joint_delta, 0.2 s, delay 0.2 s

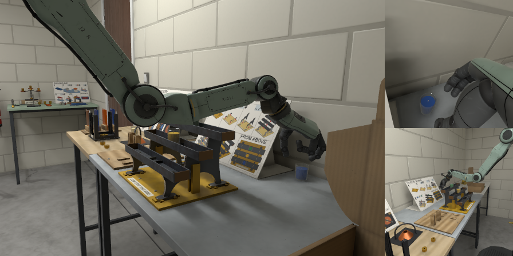R joints 2 30 73 -7 -61 43, 818 -15 95, 22 29 -93, 80 -60 1, 57, tips 19 18 149, 31 94 150, 9 94 150, -13 48 79. Torso joints 750. Base. Camera 173 -689 329, 37 91 -18, 93 -38 1

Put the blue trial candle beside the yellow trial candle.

R503513433490572547501t500500500m500500500r500501500 B500500500
